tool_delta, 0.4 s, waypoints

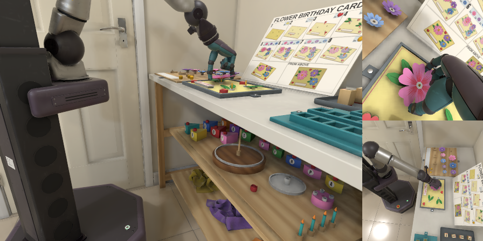R 152 86 796, 1 100 0, 94 -1 34, 53, tips 15 1 124, 15 93 125, 7 44 69, -10 41 61, -21 40 55. Base. Camera 901, 0 31 95, 100 0 0

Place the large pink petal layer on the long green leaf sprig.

R500500511500500500485t500505500i500495501m500500500r500500500l500500500 B500500500
